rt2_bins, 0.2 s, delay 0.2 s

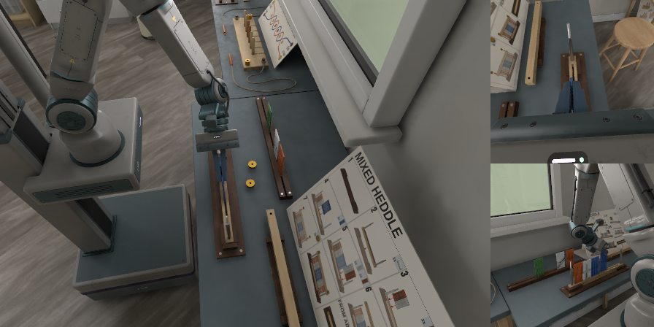R 422 -213 137, -2 -73 -68, -100 4 0, 3. Camera 409 -678 790, 10 60 -79, 98 -18 -1

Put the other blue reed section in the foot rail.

0 128 130 124 128 128 128 255
